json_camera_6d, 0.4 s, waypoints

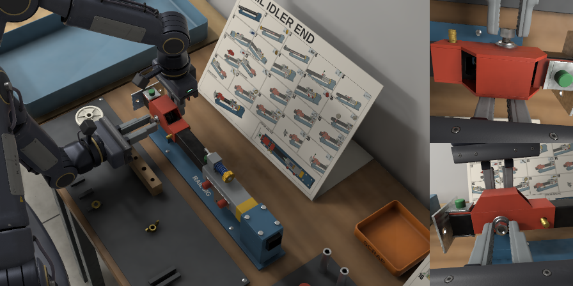R -147 -42 1493, 82 -42 39, 57 63 -52, 18. L -85 -79 1515, 0 63 78, -57 -64 52, 13. Base. Camera 1206, 0 -63 -78
{"right": {"position": [-0.147, -0.042, 1.493], "rotation": [0.026, -0.648, -0.761, 0.571, 0.635, -0.521], "gripper": 0.018}, "left": {"position": [-0.085, -0.079, 1.515], "rotation": [-0.822, 0.445, -0.357, -0.570, -0.638, 0.518], "gripper": 0.013}, "base": [0.000, 0.000, 0.000]}

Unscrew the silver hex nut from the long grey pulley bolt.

{"right": {"position": [-0.150, -0.040, 1.491], "rotation": [0.026, -0.648, -0.761, 0.571, 0.634, -0.521], "gripper": 0.000}, "left": {"position": [-0.086, -0.079, 1.515], "rotation": [-0.822, 0.443, -0.357, -0.569, -0.640, 0.517], "gripper": 0.000}, "base": [0.000, 0.000, -0.001]}
